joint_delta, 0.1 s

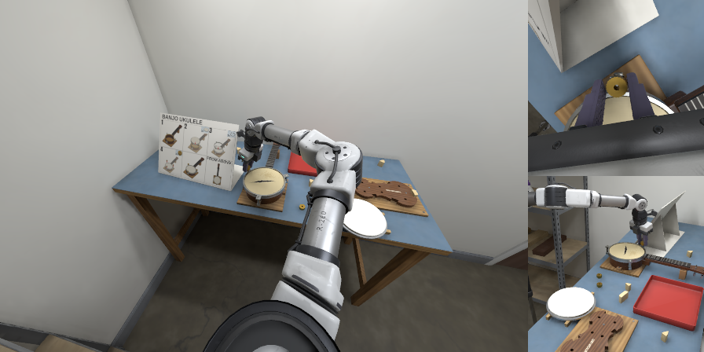R joints 27 104 -105 73 -67 66 161, 883 142 92, 13 23 -97, 87 -49 0, 28. Torso joints 659. Base. Camera 254 8 598, 75 7 -66, 9 -100 0

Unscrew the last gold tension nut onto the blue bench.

R499500500499501502498472 B500500500
